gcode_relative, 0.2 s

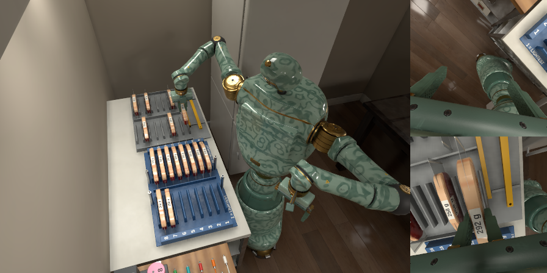R 171 -501 150, 0 0 -100, -86 51 0, 22. L 343 275 245, 0 0 -100, 0 -100 0, 110. Base. Camera 902 394 1131, -49 -48 -72, -70 71 0

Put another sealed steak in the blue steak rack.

T1 G91 G1 X14.8 Y9.8 Z32.2 A0.0 B0.0 C0.0 S16.7
